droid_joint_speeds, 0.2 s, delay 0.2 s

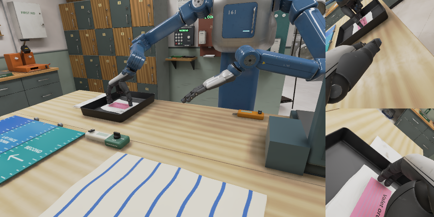R joints 23 61 -40 105 28 -103 117, 603 -580 34, -1 -1 -100, 4 -100 1, 123, tips 21 -5 177, 33 138 178, 9 139 178, -14 57 93, -30 55 85. L joints 37 29 -58 110 61 -69 -23, 554 -39 60, 0 -1 -100, -10 100 -1, 42, tips 79 -147 105, 38 -204 137, 7 -218 145, -25 -206 138, -56 -174 120. Torso joints 518. Camera 1476 151 417, -83 -42 -37, -44 90 -4

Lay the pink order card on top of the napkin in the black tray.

[0.05, 0.08, 0.09, 0.16, 0.10, -0.17, -0.04, 0.10, 0.000, 0.000, 0.000, 0.000, 0.000, 0.000, 0.000, 0.000, 0.000, 0.000, 0.000, 0.000, 0.000, 0.000, 0.000, 0.00, 0.00, 0.00, 0.00, 0.00, 0.00, 0.00, 0.69, 0.000, 0.000, 0.000, 0.000, 0.000, 0.000, 0.000, 0.000, 0.000, 0.000, 0.000, 0.000, 0.000, 0.000, 0.000, 0.000]
